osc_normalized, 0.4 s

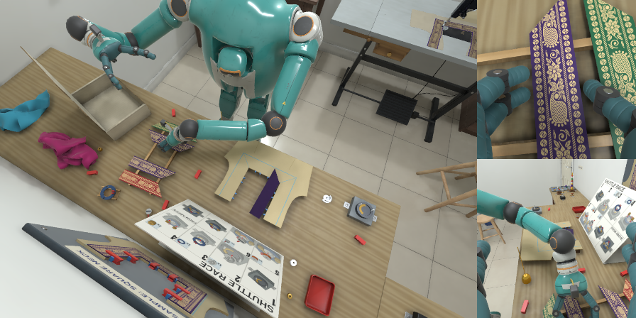R 399 -222 352, 24 96 -16, 97 -24 1, 126, tips 0 -75 146, 12 74 147, -12 74 147. L 461 -175 24, 0 -63 -77, -98 16 -13, 51, tips 0 35 146, 12 -33 147, -12 -34 146. Base. Camera 775 287 858, -38 -15 -91, -38 93 0

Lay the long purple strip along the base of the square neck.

[0.000, 0.000, 0.000, 0.000, 0.000, 0.000, -1.00, 0.000, 0.000, 0.000, 0.000, 0.000, 0.000, 0.000, 0.000, 0.000, -0.003, -0.001, -0.006, 0.000, 0.000, 0.000, 0.33, 0.000, -0.029, 0.000, 0.000, 0.030, 0.000, 0.000, 0.029, 0.001, 0.000, 0.000, 0.000]
